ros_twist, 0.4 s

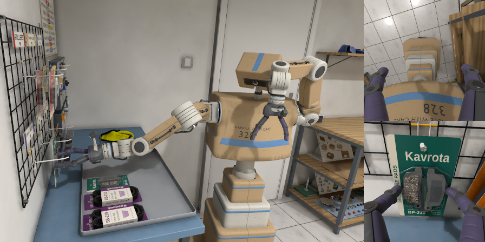R 322 -851 156, 21 -97 -11, -98 -22 0, 78, tips 0 -48 146, 0 47 147. L 281 -42 238, 0 0 -100, 0 -100 0, 126, tips 0 75 146, 0 -74 147. Base. Camera 1189 -555 566, -95 15 -28, 13 99 7

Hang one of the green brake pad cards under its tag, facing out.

right_twist: {linear: {x: 0.000, y: 0.000, z: 0.000}, angular: {x: 0.00, y: 0.00, z: 0.00}}
right_gripper: {position: 0.081}
right_thumb: {thumb_x: 0.000, thumb_y: -0.042, thumb_z: 0.002}
right_index: {index_x: 0.000, index_y: 0.056, index_z: 0.005}
left_twist: {linear: {x: 0.000, y: 0.000, z: 0.000}, angular: {x: 0.00, y: 0.00, z: 0.00}}
left_gripper: {position: 0.126}
left_thumb: {thumb_x: 0.000, thumb_y: 0.000, thumb_z: 0.000}
left_index: {index_x: 0.000, index_y: 0.000, index_z: 0.000}
cmd_vel: {linear: {x: 0.000, y: 0.000}, angular: {z: 0.000}}
